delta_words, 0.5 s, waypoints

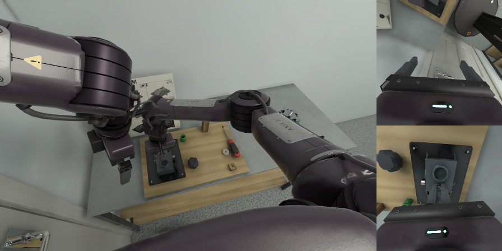R -114 663 340, 0 100 0, -92 0 -38, 9. L -183 377 181, -26 96 -10, 56 6 -83, 110. Base. Head -17 52. Camera 750, 0 79 61, 100 0 0

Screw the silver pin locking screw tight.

R down 1 tipaway 0 open 15 L right 0 B500500500
